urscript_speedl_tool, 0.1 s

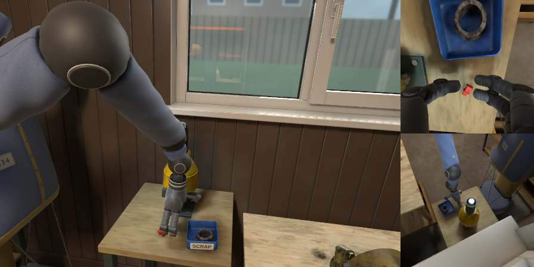R -77 597 735, -9 99 6, -18 4 -98, 25, tips 0 -25 159, 15 23 160, -15 23 160. Base. Camera 1340, 1 31 95, 100 -4 0

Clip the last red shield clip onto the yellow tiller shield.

speedl(in_tool([-0.018, 0.004, 0.037, -0.01, -0.02, -0.11]), a=5)
rq_move(214)
set_thumb([0.000, 0.000, 0.000])
set_index([0.000, 0.000, 0.000])
set_middle([0.000, 0.000, 0.000])
set_base([0.000, 0.000, 0.00])
